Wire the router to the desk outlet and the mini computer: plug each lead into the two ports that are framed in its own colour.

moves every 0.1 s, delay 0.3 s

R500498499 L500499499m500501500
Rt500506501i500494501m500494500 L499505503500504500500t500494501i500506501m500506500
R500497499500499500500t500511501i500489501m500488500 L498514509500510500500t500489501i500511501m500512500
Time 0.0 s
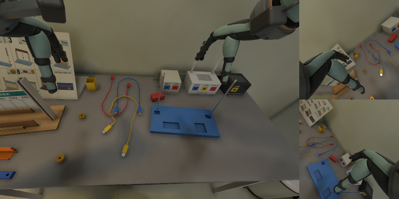C547 R540538316500600500471500596081t513490603i518589604m503590605e614525285 L458538302500600500529500404081t513510603i518411604m503410605e397504247

R499495500500498500500t500511501i500487501m500488500 L497525515500515500500t500488501i500513501m500512500
R499495501500498500500t500512500i500489500m500488500 L497534520500520500500t500488500i500511500m500512500
R500495501500498500500t500511500i500489500m500488500 L496538524501523499500t500489500i500511500m500512500
R500494501500498500500t500512500i500490500m500488500 L496539525501524499500t500488500i500510500m500512500
R500494500501497500500t500502500i500500499m500499500 L497540524501525500500t500488500i500511500m500512500
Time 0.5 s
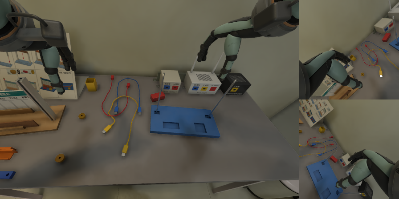C547 R540537316500600500469500595064t513501605i518576606m503578605e614525285 L457547307500600499512499401063t513499605i518423606m503422605e394511250

R501494500501497500500t501513498i500493499m500496499 L497540524501525500500t500489500i500512500m500512500
R501494501500498500500t500501500i500497500m500497500 L497540525500525500500t500491500i500506500m500505500
R501495501500498500500t500504500i500495500m500495500 L496540526500525500500t500497500i500505500m500504500
R500495501t500508499i500495499 L496540525501524499500m500501500
R500495500500498500500t502525494i500485497m500493498 L497540524501524499500t500493498i500507498m500504499
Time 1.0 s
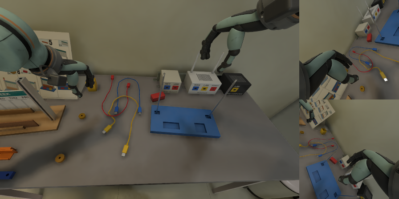C547 R540535318500600500465500594039t513515604i518566605m503567605e615525285 L455570322500600500465499406029t513482605i518440606m504441605e389537256

R500495500t500504500i500497500m500498500 L497540523501523500500t500498500i500501500m500501500
R501496500500499500500t499492501i500504501m500501500 L498538520501520500500i500499500
R501496500500498500500i500508502 L498535516501516500500
R500496500 L498530511501512500500
R500496499 L499524506501507501500
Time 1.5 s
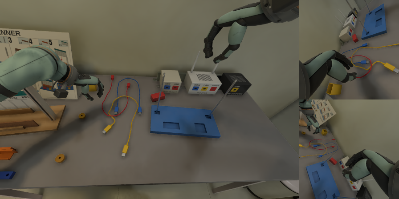C547 R541533319500600500461500592018t514527603i518556604m503561605e614525286 L454593336500600499427500431020t513477604i518445605m504444605e394558261

R500496499501499500500 L500519502501503501500
L500511499
hold
L499499499500500500500
hold
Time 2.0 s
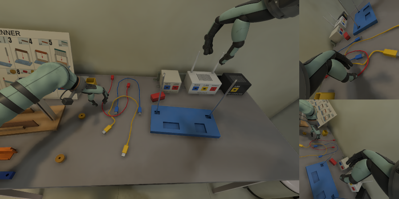C547 R541532319500600500459500591034t512516604i518562606m503563605e614525286 L453608341500600500417500444022t513478605i518444605m504443605e400568264

L500498499
hold
L500497498
R499497497 L500496497
R499496497
hold
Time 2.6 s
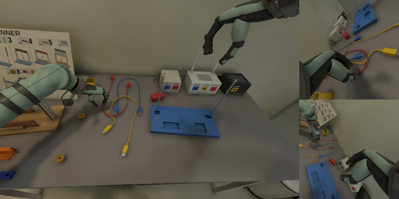C547 R541532319500600500459499591034t512516604i518562606m503563605e614525286 L453609341500600500417500444022t513478605i518444605m504443605e401569264

hold
hold
L502510499500498500500t500495500i500504500m500504500
L503521498500497500500t501489498i500506499m500504499
L502521498501497500500t500498500i500502500m500502500
L501516498t501492498i500505499m500503499
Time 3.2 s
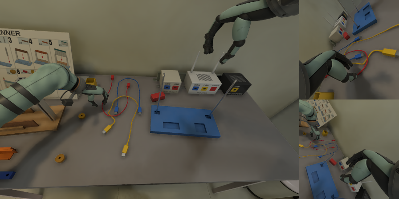C547 R541531319500600500459499591034t512516604i518562606m503563605e614525286 L453608340500600500417500444022t513478605i518444605m504443605e400568264

L500507498t502482493i499512496m500507498
L500501499t500497499i500502499m500501499
Lt499508502i500496501m500499501
hold
hold
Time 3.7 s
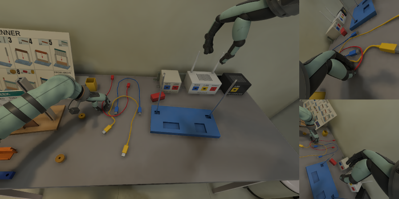C547 R541531319500600500459499591034t512516604i518562606m503563605e614525286 L454618340500600500419500441003t514466602i517452604m504449604e401574262

L499500498
L499502498
L500503499
L500502499
L500498499
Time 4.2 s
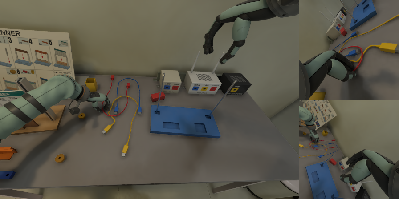C547 R541531319500600500459499591034t512516604i518562606m503563605e614525286 L454618340500600500419500441012t513473604i517448605m504448605e401574263

hold
hold
hold
hold
hold
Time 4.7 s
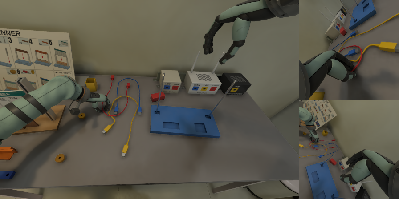C547 R541531319500600500459500591034t512516604i518562606m503563605e614525286 L454619340500600500419500441013t513474604i517448605m504448605e402574263

Lt500497500i500502500m500503500
Lt500495500i500503500m500505500
Li500503500m500505500
Lt500496500i500504500m500505500
Lt500496500i500504500m500505500
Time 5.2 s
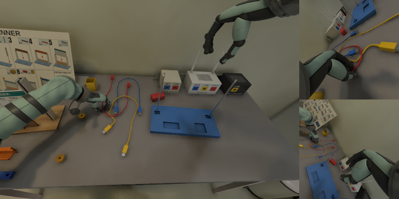C547 R541531319500600500459499591034t512516604i518562606m503563605e614525286 L454619340500600500419500441011t513473604i517449605m504450605e402574263

Lt500496500i500504500m500505500
Lt500495500i500504501m500506500
Lt500494500i500505500m500506499
Lt500492499i500507499m500506499
Li500504499m500503499
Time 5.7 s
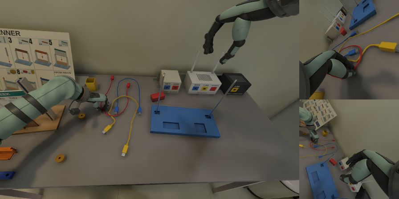C547 R541531319500600500459499591034t512516604i518562606m503563605e614525286 L454619340500600501419500441001t513469605i517454605m503456606e402574263

Lt500489497i500507498m500505498
Lt501484495i499510497m501506497
Lt501482494i499511496m501507497
hold
hold
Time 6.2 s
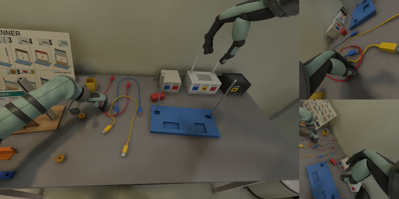C547 R541531319500600500459499591034t512516604i518562606m503563605e614525286 L454618340500600501419500441000t513469606i518456606m503459607e402574263

Li498510496
Lm501507496
hold
hold
hold
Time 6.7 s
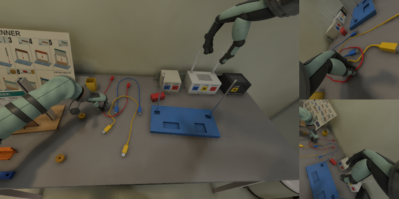C547 R541531319500600500459499591034t512516604i518562606m503563605e614525286 L454618340500600501419500441000t513468606i518457606m503459607e402574263

hold
hold
Lm499506497
L500498498
L500488496500499499500
L500477493499498499500
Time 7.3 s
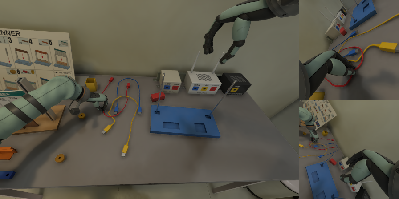C547 R541531319500600500459499591034t512516604i518562606m503563605e614525286 L454618340500600500419500441000t513468606i518456606m504460606e402574263

L502477483499496500500
L504483472500493500500
L505490467500491500500
L506495466500490500500
L506497465500490499500
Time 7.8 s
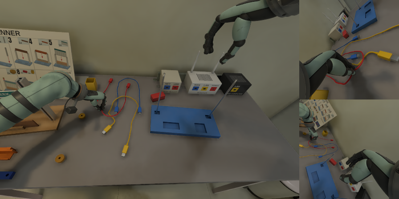C547 R541531319500600500459499591034t512516604i518562606m503563605e614525286 L455611335500600500423500437000t512468606i518456606m502460606e398571261

L506498465499491499500
L506499465499491500500
L506501466499491500500
L505509472499492500500
L504516479500494500500
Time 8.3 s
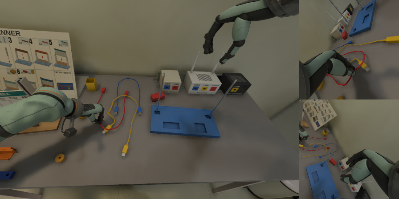C547 R541531319500600500459499591034t512516604i518562606m503563605e614525286 L458609316501600500436501423000t512468606i518456606m502460606e388569251

L502518488
L500515495
L500508498499500500500
hold
hold
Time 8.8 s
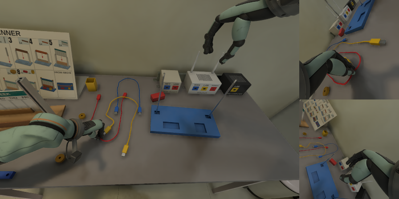C547 R541531319500600500459499591034t512516604i518562606m503563605e614525286 L460616305500600500444501417000t512468606i518456606m502460606e385573245

hold
hold
hold
Lt501488496i500506498m501501498
Lt501498498i500498499m501493499
